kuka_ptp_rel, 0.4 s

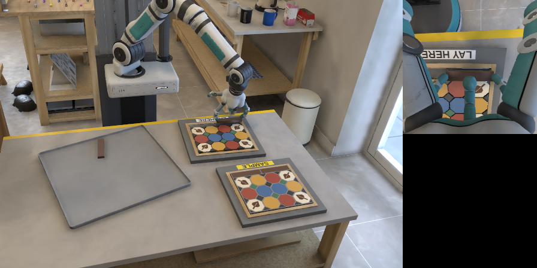R joints -42 32 95 15 68 1, 394 387 66, -34 1 -94, 78 56 -28, 116, tips 0 -119 127, 111 -36 130, 35 48 147, 12 -17 93, -57 -19 147. Torso joints 511. Base. Camera 1738 -170 969, -78 25 -58, 27 96 6

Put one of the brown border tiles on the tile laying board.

PTP_REL {A1 0.13, A2 -0.02, A3 0.09, A4 -0.03, A5 -0.04, A6 -0.13}
GRIP(101.3)
